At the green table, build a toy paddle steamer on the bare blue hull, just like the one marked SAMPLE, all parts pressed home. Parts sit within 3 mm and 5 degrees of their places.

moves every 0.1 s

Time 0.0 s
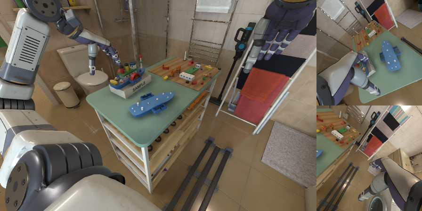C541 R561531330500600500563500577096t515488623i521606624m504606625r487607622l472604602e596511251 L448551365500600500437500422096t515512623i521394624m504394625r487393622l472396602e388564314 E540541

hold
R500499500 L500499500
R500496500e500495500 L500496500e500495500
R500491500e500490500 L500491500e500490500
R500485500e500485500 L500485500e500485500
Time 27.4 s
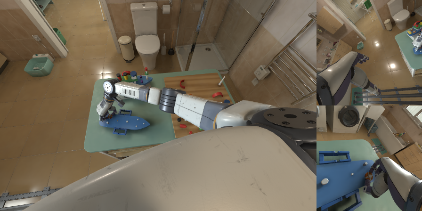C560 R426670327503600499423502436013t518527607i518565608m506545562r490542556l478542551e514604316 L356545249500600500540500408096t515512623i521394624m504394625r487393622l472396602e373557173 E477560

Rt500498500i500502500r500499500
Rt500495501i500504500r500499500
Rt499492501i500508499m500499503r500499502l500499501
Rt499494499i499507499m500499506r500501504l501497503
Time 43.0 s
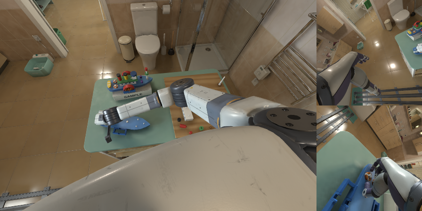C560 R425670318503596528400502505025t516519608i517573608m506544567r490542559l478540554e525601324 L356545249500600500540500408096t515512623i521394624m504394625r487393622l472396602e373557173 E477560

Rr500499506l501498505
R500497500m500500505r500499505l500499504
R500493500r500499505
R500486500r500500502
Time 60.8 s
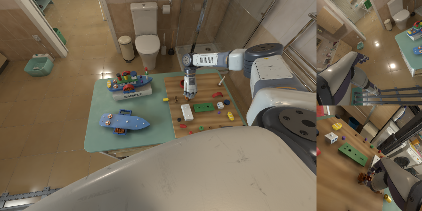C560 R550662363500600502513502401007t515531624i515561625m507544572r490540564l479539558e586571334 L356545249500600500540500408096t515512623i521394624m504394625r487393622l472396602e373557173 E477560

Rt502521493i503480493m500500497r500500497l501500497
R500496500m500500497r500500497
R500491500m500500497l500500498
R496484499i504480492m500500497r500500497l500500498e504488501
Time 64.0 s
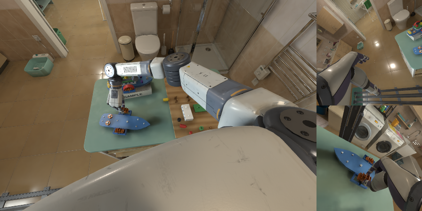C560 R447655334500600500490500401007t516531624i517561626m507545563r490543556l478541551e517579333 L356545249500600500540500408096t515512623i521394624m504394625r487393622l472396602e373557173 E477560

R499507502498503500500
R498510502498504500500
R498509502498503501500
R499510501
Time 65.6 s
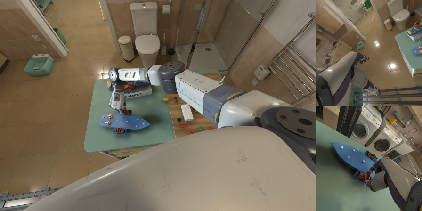C560 R447664335499600497485497401008t517531624i517561626m507545563r490543556l478541551e513585329 L356545249500600500540500408096t515512623i521394624m504394625r487393622l472396602e373557173 E477560

Rt500498500i500502500
Rt500496500i500504500
Rt500495500i500506500m500499503r500499502l500499501
Rt499496500i499506500m500499507r500497503l501497503
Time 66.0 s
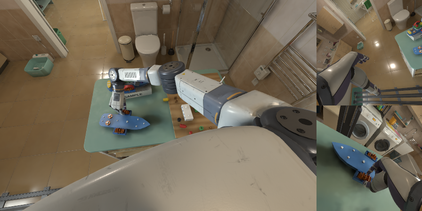C560 R447664335499600497485497401014t517527625i517565626m507545563r490543556l478541551e513585329 L356545249500600500540500408096t515512623i521394624m504394625r487393622l472396602e373557173 E477560

Rt499498500i499503500m500498507r500498506l501498505
Rt499500500m500499507r500499504
R500497500i499500500m500500505l500500502
R500491500r500501504l500501503
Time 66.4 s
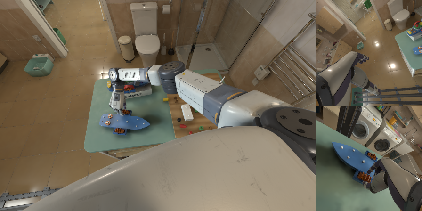C560 R447664334499600497485497401016t516525625i516569626m507543572r490541561l479539556e513585329 L356545249500600500540500408096t515512623i521394624m504394625r487393622l472396602e373557173 E477560

R507486500500501499500t499496500i499505500e515490512
R520485500500503499500r500500502l500500503e532489519
R536488499500505499500r500500502e550490523
R549491499499508499500t500498500r500499501e563492522
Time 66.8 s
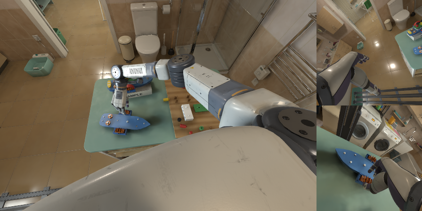C560 R454659335500600498482498402022t515521625i515573626m507544574r490541565l478539559e525581335 L356545249500600500540500408096t515512623i521394624m504394625r487393622l472396602e374557173 E477560

R558494498499509498500e568493517
R561496498499511498500e571494511
R562497498499512497500e570492505
R562499498499513497500e568492500
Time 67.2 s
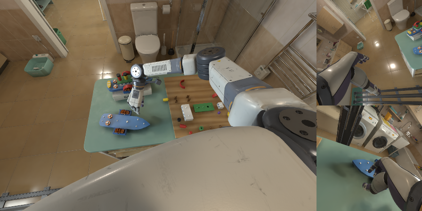C560 R473657334502600497470498405023t515521625i515573626m507544574r490540566l478539559e551579341 L356545249500600500540500408096t515512623i521394624m504394625r487393622l472396602e373557173 E477560

R563499498498514497500e567490495
R563500498498515497500e566491489
R563500498498516497500e563489485
R563501498498516497500e560487481
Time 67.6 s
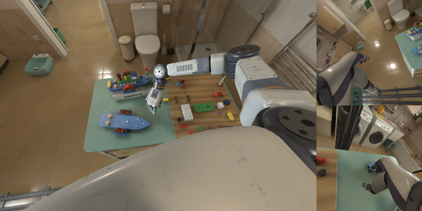C560 R500656333505600495450498413023t515521625i515573626m507544574r490540566l478539559e576575337 L356545249500600500540500408096t515512623i521394624m504394625r487393622l472396602e373557173 E477560

R564500499498516497500
R562500499498516497500
R563500499498517497500
R563500498497517497500
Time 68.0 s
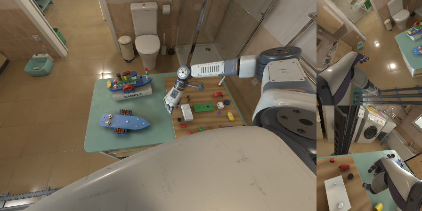C560 R525657333508599491432499427023t515521625i515573626m507544574r490540566l478539559e599569327 L356545249500600500540500408096t515512623i521394624m504394625r487393622l472396602e374557173 E477560

R563500499497517497500
R563501499497517497500
R564500499498517497500
R563500499498516498500
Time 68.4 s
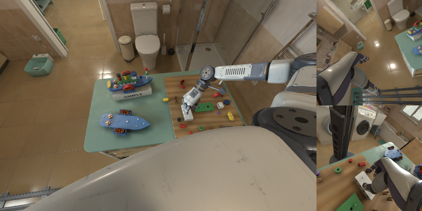C560 R546657333508599486419499442023t515521625i515573626m507544574r490540566l478539559e614563314 L356545249500600500540500408096t515512623i521394624m504394625r487393622l472396602e373557173 E477560

R564500499497516498500
R564501499497516498500
R564501499497515498500
R564501499497514498500
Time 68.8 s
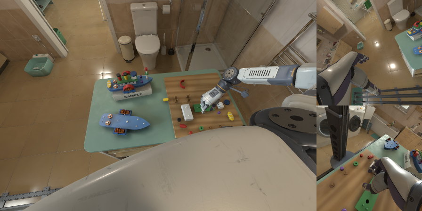C560 R574657332507598481407499463023t515521625i515573626m507544574r490540566l478539559e623557303 L356545249500600500540500408096t515512623i521394624m504394625r487393622l472396602e373557173 E477560

R563502499497512499500
R559503499498511499500
R555504499498510499500
R549505499499508499500
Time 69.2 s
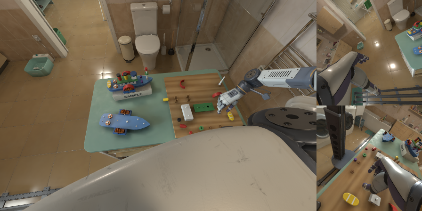C560 R595657332505597477403499476023t515521625i515573626m507544574r490540566l478539559e626553298 L356545249500600500540500408096t515512623i521394624m504394625r487393622l472396602e373557173 E477560

R541506499499506499500
R532507499499504499500
R523509499499503499500
R514510500
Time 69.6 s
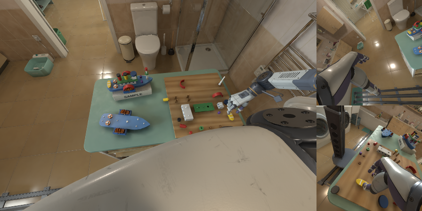C560 R611660332504597475401500485023t515521625i515573626m507544574r490540566l478539559e626554298 L356545249500600500540500408096t515512623i521394624m504394625r487393622l472396602e373557173 E477560

R507508500500501500500
hold
hold
hold
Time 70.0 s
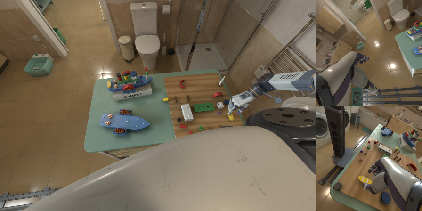C560 R613662332503597475401500485023t515521625i515573626m507544574r490540566l478539559e625556299 L356545249500600500540500408096t515512623i521394624m504394625r487393622l472396602e373557173 E477560

R500504500
R500508500500499500500
R500512500
R500514500500498500500
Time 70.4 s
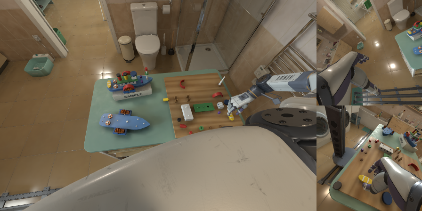C560 R613664332504597475401500485023t515521625i515573626m507544574r490540566l478539559e624558301 L356545249500600500540500408096t515512623i521394624m504394625r487393622l472396602e373557173 E477560

R500515500
R500515500t500506500i500493500
R500511500
R500508500t500506500i500493500
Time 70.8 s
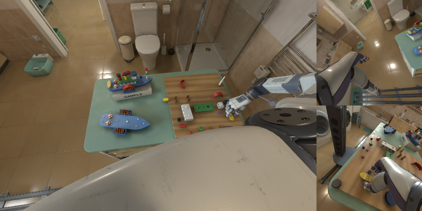C560 R613670332504597475401500484017t515524625i515569626m507544574r490540566l478539559e623562303 L356545249500600500540500408096t515512623i521394624m504394625r487393622l472396602e373557173 E477560

R500504500t500505500i500493500
R500502500t500505500i501493500
Rt500505500i501493500
Rt500504499i501494498
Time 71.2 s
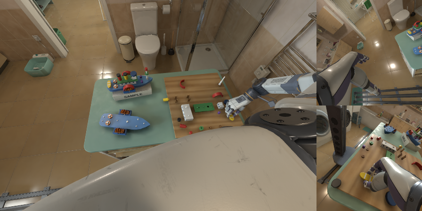C560 R613671332504597475401500483011t515528625i515563627m507544574r490540566l478539559e622562304 L356545249500600500540500408096t515512623i521394624m504394625r487393622l472396602e374557173 E477560

Rt501510497i502488496m500500498r500500498l501500499
Rt501517494i502483493m500500497r500500497l501500497
Rt502519494i503483494
Rt502519494i503482494m500500497r500500497
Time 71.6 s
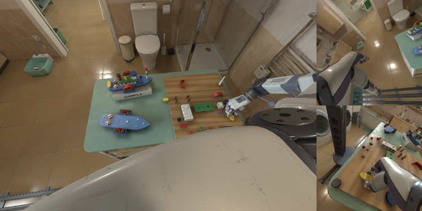C560 R613671332504597475401500483010t515529624i516562625m507544571r490540563l479539557e622562304 L356545249500600500540500408096t515512623i521394624m504394625r487393622l472396602e373557173 E477560

Rm500500497r500500497l501501498
R500497500m500500497l501501498
R500491500m500500497r500500497l500501498
R497482500
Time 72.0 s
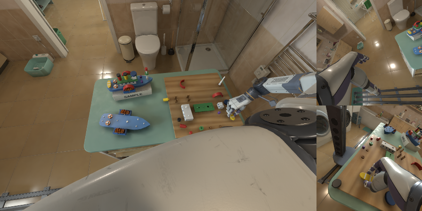C560 R613670332504597475401500484009t515529624i516562626m507544568r490540560l479540554e623561303 L356545249500600500540500408096t515512623i521394624m504394625r487393622l472396602e373557173 E477560

R493474500t502518495m500500497r500501497l500500498
R483468500500501500500
R470467499m500500497l500501498
R456471498500502500500
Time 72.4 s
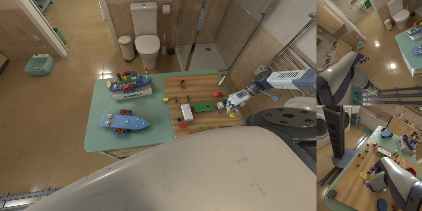C560 R604657331504597475401500484009t515529624i516562626m507544564r490541557l479541552e626553298 L356545249500600500540500408096t515512623i521394624m504394625r487393622l472396602e373557173 E477560

R447478498m500501498r499501499
R442485498499502501500
R440490499499502501500
R439493498500503501500t503518495r500501499l500501499
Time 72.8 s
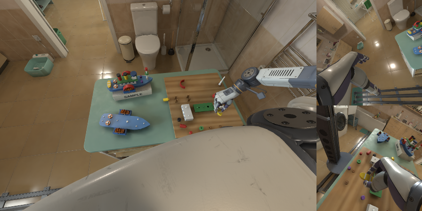C560 R582652331503597474401500487010t515529624i516562626m507545563r490542557l478541552e627550295 L356545249500600500540500408096t515512623i521394624m504394625r487393622l472396602e373557173 E477560

R439496498
R439498498500503500500
R439500498
R440500498500503500500
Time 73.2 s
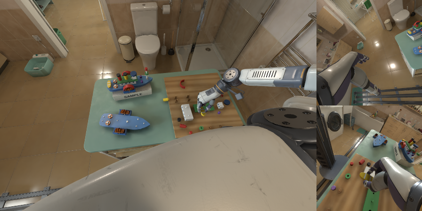C560 R559651330503597474401500490010t516529624i516562626m507545563r490543556l478542551e625555300 L356545249500600500540500408096t515512623i521394624m504394625r487393622l472396602e373557173 E477560

R439500498
R440500498500503501500e484516524
R438499498500503501500
R439499498501503500500
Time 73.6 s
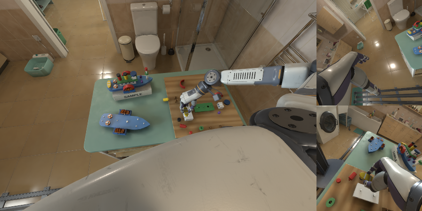C560 R535651329501597474400500494010t516529624i516562626m507545563r490543556l478542551e619561309 L356545249500600500540500408096t515512623i521394624m504394625r487393622l472396602e373557173 E477560

R439500497501503500500
R440500498500503500500
R439500498500503500500
R440500498500503500500
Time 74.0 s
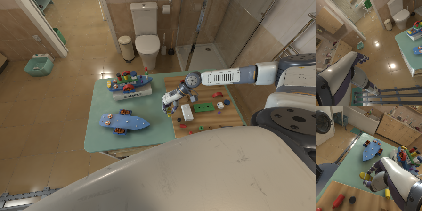C560 R512651327501597474400501497010t516529624i516562626m507545563r490543556l478542551e607569320 L356545249500600500540500408096t515512623i521394624m504394625r487393622l472396602e373557173 E477560

R439500497500504500500e460515529
R439499498e456514528
R439500498501503500500e453513526
R439500498501503501500e451513523
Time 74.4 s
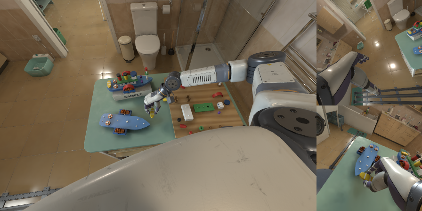C560 R488651326500597474400501501010t516529624i516562626m507545563r490543556l478542551e590575331 L356545249500600500540500408096t515512623i521394624m504394625r487393622l472396602e373557173 E477560

R439500498501503501500
R440499498500503500500
R440499498500503500500
R440500498
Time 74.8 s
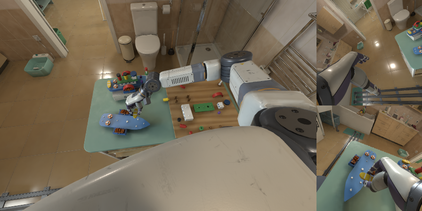C560 R464651325499597474400501505010t516529624i516562626m507545563r490543556l478542551e570580337 L356545249500600500540500408096t515512623i521394624m504394625r487393622l472396602e373557173 E477560

R439501497501502500500e443508507
R439501498501503500500e442506504
R440501498e443506499
R441504498500502501500e444509494
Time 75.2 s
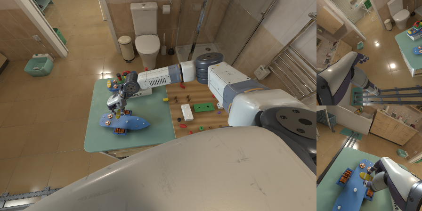C560 R444651324499597474400501507010t516529624i516562626m507545563r490543556l478542551e548583339 L356545249500600500540500408096t515512623i521394624m504394625r487393622l472396602e373557173 E477560

R444506498500502501500e446508491
R449508498
R456509498501501500500
R465512499501501500500
